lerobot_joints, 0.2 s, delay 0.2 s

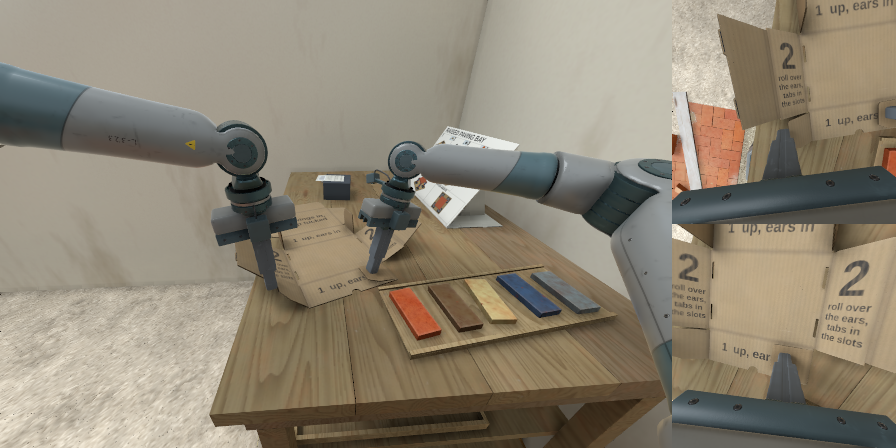R joints 108 41 -97 101 114 -83 44, 585 -165 22, -6 23 -97, 25 -94 -23, 0. L joints 129 24 -114 109 -58 72 -92, 522 65 61, 1 -4 -100, 26 -96 5, 0. Torso joints 455. Base. Head -8 28. Camera 144 -13 389, 87 -12 -48, -14 -99 0
{"right_j1.pos": 108.1, "right_j2.pos": 41.1, "right_j3.pos": -97.1, "right_j4.pos": 101.2, "right_j5.pos": 113.7, "right_j6.pos": -82.5, "right_j7.pos": 43.9, "right_grip.pos": 0, "left_j1.pos": 128.7, "left_j2.pos": 23.5, "left_j3.pos": -113.8, "left_j4.pos": 108.8, "left_j5.pos": -57.7, "left_j6.pos": 71.8, "left_j7.pos": -91.5, "left_grip.pos": 0, "t1.pos": 454.5, "forward.pos": 0.0, "left.pos": 0.0, "turn_left.pos": 0.0, "pan.pos": -8.1, "tilt.pos": 28.4}

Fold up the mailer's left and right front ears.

{"right_j1.pos": 107.8, "right_j2.pos": 41.1, "right_j3.pos": -97.1, "right_j4.pos": 101.2, "right_j5.pos": 113.9, "right_j6.pos": -82.2, "right_j7.pos": 43.8, "right_grip.pos": 0, "left_j1.pos": 126.4, "left_j2.pos": 19.7, "left_j3.pos": -110.7, "left_j4.pos": 104.6, "left_j5.pos": -58.0, "left_j6.pos": 65.9, "left_j7.pos": -90.2, "left_grip.pos": 0, "t1.pos": 454.4, "forward.pos": 0.0, "left.pos": 0.0, "turn_left.pos": 0.0, "pan.pos": -8.1, "tilt.pos": 28.4}
